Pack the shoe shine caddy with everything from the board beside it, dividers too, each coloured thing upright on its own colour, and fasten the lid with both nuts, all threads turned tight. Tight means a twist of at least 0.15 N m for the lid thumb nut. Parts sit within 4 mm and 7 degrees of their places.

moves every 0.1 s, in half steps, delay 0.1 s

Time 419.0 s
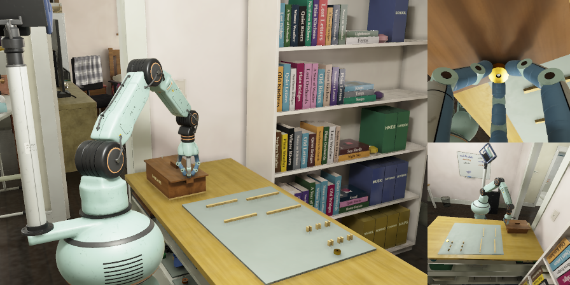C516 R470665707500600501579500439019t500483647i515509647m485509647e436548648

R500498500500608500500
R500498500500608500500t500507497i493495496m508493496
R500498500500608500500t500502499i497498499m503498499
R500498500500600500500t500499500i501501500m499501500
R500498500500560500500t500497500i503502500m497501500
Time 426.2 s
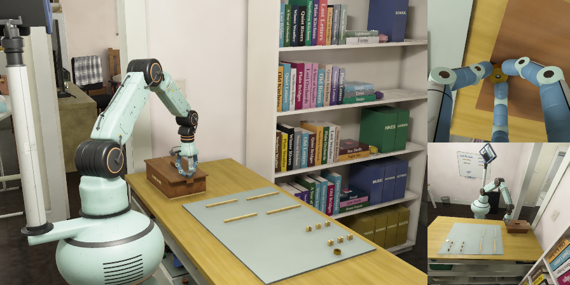C516 R470665707500600500474500597017t500483645i515504644m487511645e436548648

R503498501500506500500
R503498501500506500500
R503498501500508500500i474501487m519474482
R503498501500508500500
R503498501500508500500
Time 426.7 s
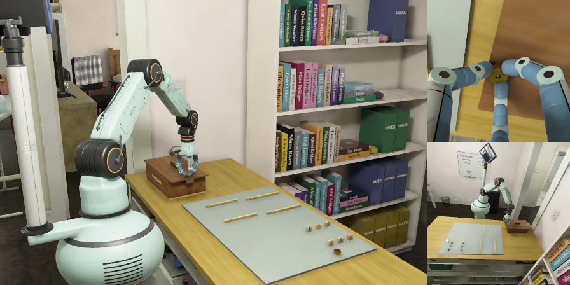C516 R470665707500600500479500598017t500483645i515505644m487511645e436548648

Ri474502487m518474482
R503498501502506499500
R503498501502508499500i474502488m517474483
R504498500500508500500
R504498500500512500500
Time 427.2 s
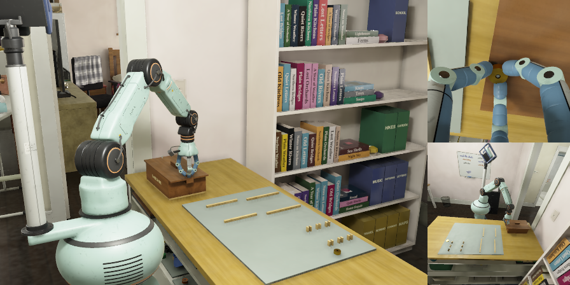C516 R470665707500600500485500599017t500483645i514506645m486510645e436548648

R503500501500516500500i474502487m518474481
R503500501500518500500
R504498500500518500500i474503487m517473482
R500500500500496500500
hold
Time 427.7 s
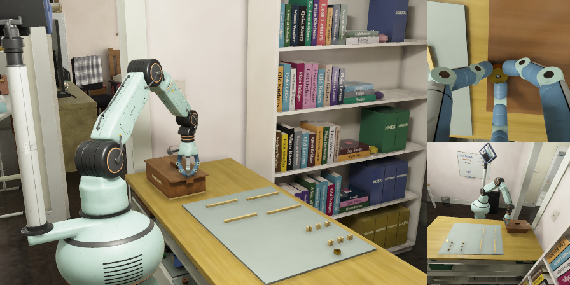C516 R470665707500600500492500600017t500483645i514506645m486510645e436548648

Ri475504487
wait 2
Rt500512494i483501493m514482489
Rt500503499i496501499m503495498
Rt500498500i501501500m499500500
Rt500496500i503502500m497501500
Ri502503500m496500500
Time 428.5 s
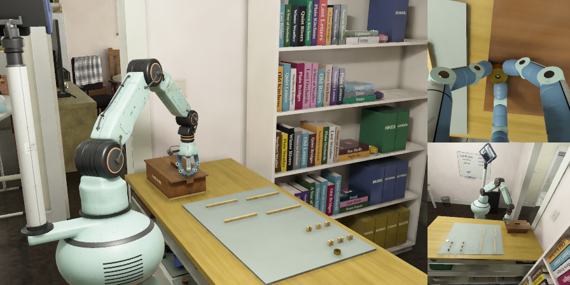C516 R470665707500600500490500600020t500481646i516506645m485512646e436548648

hold
hold
Rt500499500i502502500
Rt500498501i503503501m498501501
hold
Rt500498501m498500501
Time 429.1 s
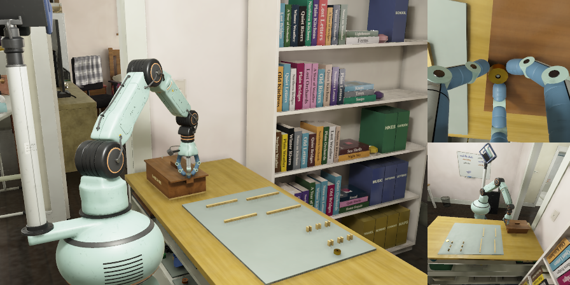C516 R470665707500600500491500600028t500478646i519510645m481512646e436548648

Ri502502501m498500500
Rt500499500
R505494498i500501501m500499500
R518476487500498500500
R538466472m501500500
R563476455500498500500
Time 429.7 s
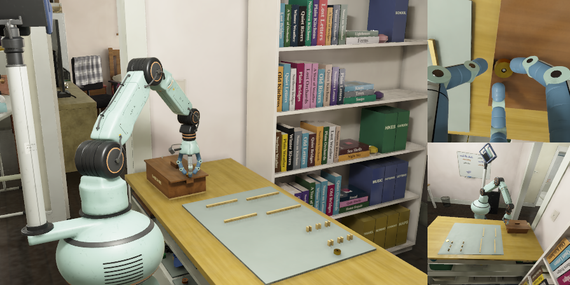C516 R476660702500600500490500599032t500476646i521512647m480512647e437546646

R583492441500496500500
R590498436500494500500
R591498433
R591498433500496500500
R591498433
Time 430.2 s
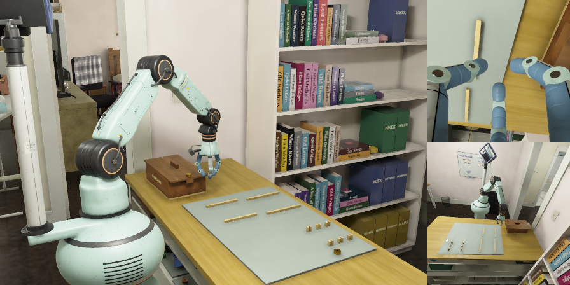C516 R498660687500600501486499599031t500476646i520512647m480512647e449545637

R590500436499496498500
R592500435497494499500
R592498435
R590498436500496500500
R591498433
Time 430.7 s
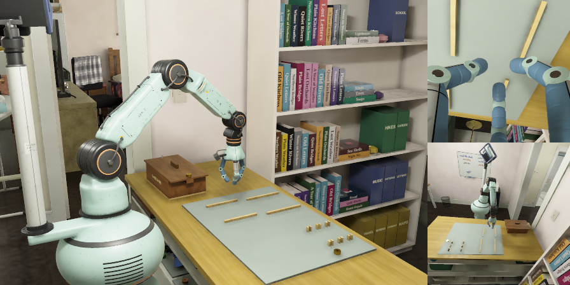C516 R523659669499600500482500598031t500476646i520512647m480512647e462548630

R591498433499496498500
R590498436499494498500
R590500436
R592500435500496500500
R592498435499496498500
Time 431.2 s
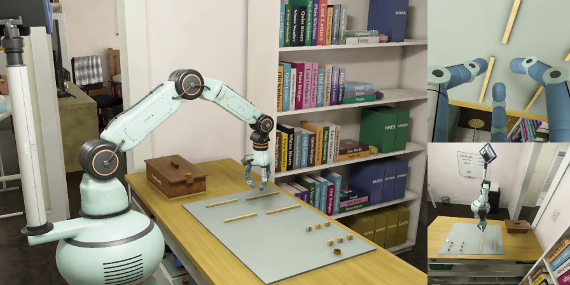C516 R550659649499600500477500597031t500476646i520512647m480512647e476557620

R592498435499496498500
R590500436499496498500
R586500438500496500500
R580500443502496499500
R565500454501496497500
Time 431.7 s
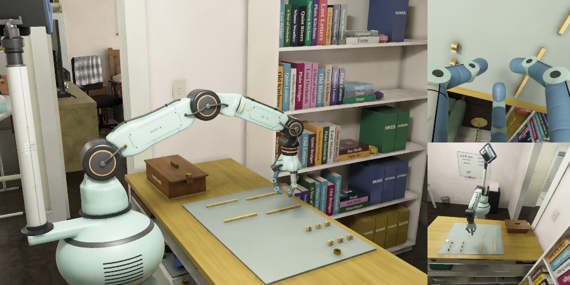C516 R571658634499600500474499597031t500476646i520512647m480512647e490574611

R547498468
R522498486
R505500498
hold
R500500500
B498500500
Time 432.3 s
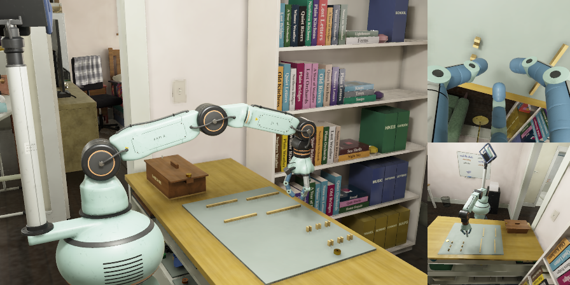C516 R577658629500600500473500596031t500476646i520512647m480512647e494582608

B491500500
B478500500
B464500501
R503502492501500502500 B453501501
B445501501
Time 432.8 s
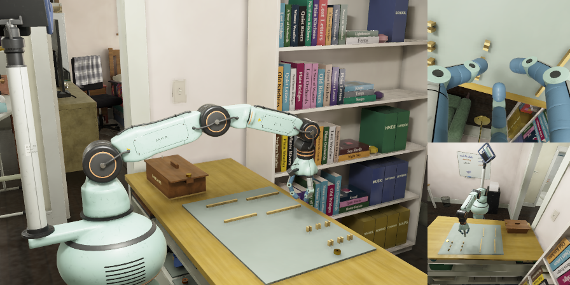C516 R583658617500600500473500596031t500476646i520512647m480512647e500582595

B439501501
B438500501
B440500501
B445500501
B455501501
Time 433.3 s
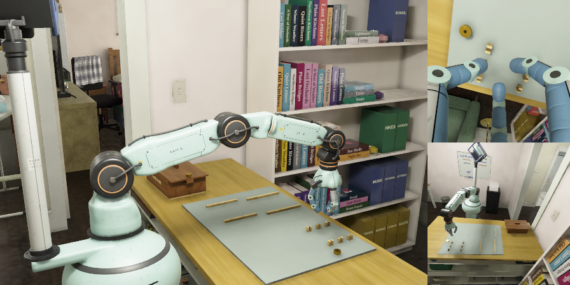C516 R595658590500600500473500596031t500476646i520512647m480512647e513582566

B466501500
B480500500
hold
hold
hold
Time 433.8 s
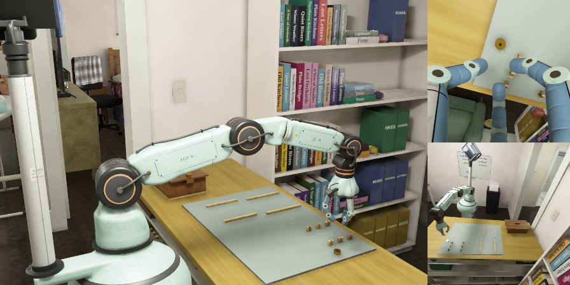C516 R601658579500600500473500596031t500476646i520512647m480512647e518582557

hold
hold
hold
hold
R500504500
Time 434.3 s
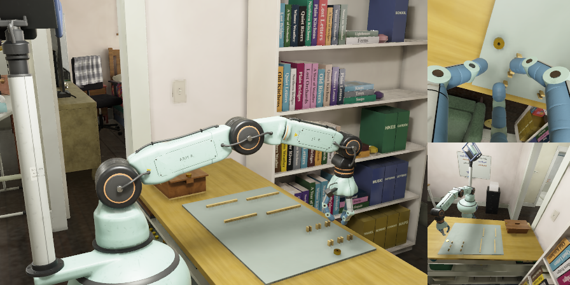C516 R600658579500600500473500596031t500476646i520512647m480512647e518582557

R501524502
R502544504
R502556504
R501560502
R501560502501498497500
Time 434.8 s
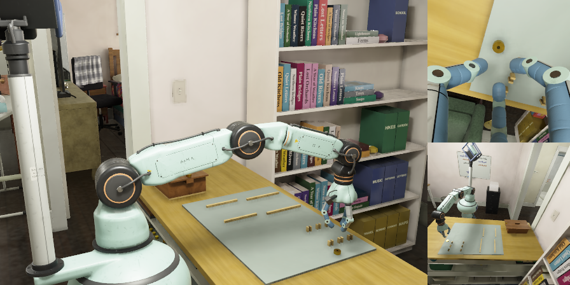C516 R601668580500600500473500596031t500476646i520512647m480512647e519588558

R500560500
R500550500
R500542500
R500524500
hold
